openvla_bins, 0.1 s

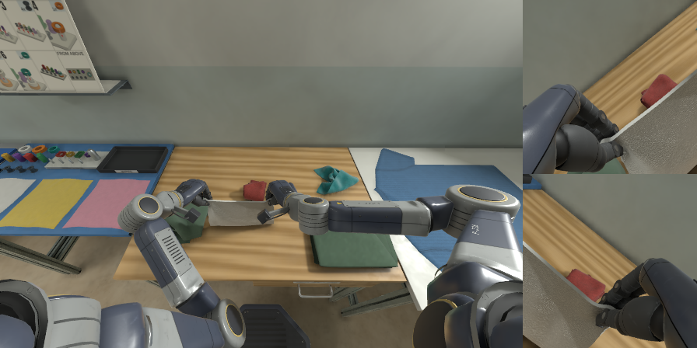R 34 94 633, -19 48 85, -24 -87 44, 0, tips 18 44 125, 23 57 127, 8 51 127, -13 47 122, -28 49 110. L -182 91 632, 20 48 85, -26 86 -43, 0, tips 15 -41 125, 22 -51 126, 3 -49 126, -13 -47 122, -28 -49 109. Base. Head 0 49. Camera 846, 0 -66 -75

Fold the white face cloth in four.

128 136 128 126 128 126 0 128 128 128 128 128 128 128 128 128 128 128 128 128 128 128 127 136 128 128 128 128 0 128 128 128 128 128 128 128 128 128 128 128 128 128 128 128 128 128 128 128 128
